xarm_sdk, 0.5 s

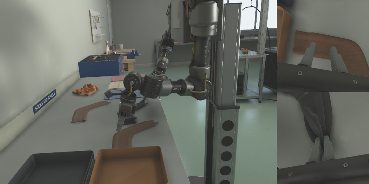R 306 -254 838, 49 50 -72, 72 -70 0, 6. L 430 304 916, 34 1 -94, 3 -100 0, 35. Base. Camera 338 1214 1321, 0 -96 -27, -100 1 -5
right.set_servo_cartesian([306.4, -254.4, 838.3, -179.9, -44.2, 45.6])
right.set_gripper_position(50)
left.set_servo_cartesian([430.1, 304.3, 915.6, -179.8, -19.6, 1.7])
left.set_gripper_position(267)
base.move(0.0, 0.0, 0.0)

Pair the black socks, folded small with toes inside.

right.set_servo_cartesian([330.1, -228.3, 871.2, -179.4, -34.8, 45.2])
right.set_gripper_position(48)
left.set_servo_cartesian([431.2, 304.0, 915.3, -179.8, -19.6, 1.6])
